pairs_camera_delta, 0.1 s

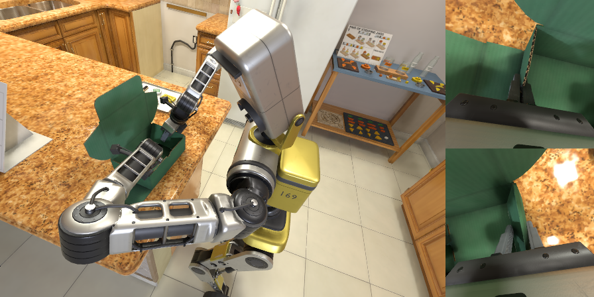R -234 -51 910, -53 52 68, 37 -58 73, 29. L -327 103 779, -55 45 70, 38 -61 69, 3. Base. Camera 677, 13 -71 -69

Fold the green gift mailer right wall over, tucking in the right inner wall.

R: position x=-3 y=+11 z=+16 rotation rx=+3.5 ry=-0.1 rz=+2.2 grip=-20 | L: position x=-2 y=+13 z=+9 rotation rx=-0.1 ry=-0.2 rz=+0.0 grip=-3 | base forward=+0 left=+0 turn_left=+0.0
